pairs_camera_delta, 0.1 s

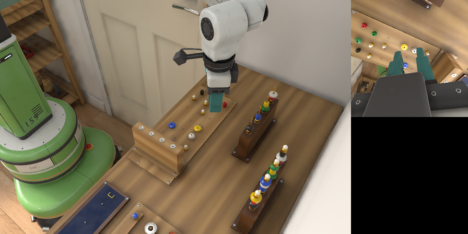R 100 -37 766, 4 67 74, -2 74 -67, 26. Base. Camera 688, -3 -67 -75

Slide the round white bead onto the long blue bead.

position x=-25 y=+18 z=+16 rotation rx=-0.3 ry=-6.0 rz=-6.7 | base forward=+0 left=+0 turn_left=+0.0
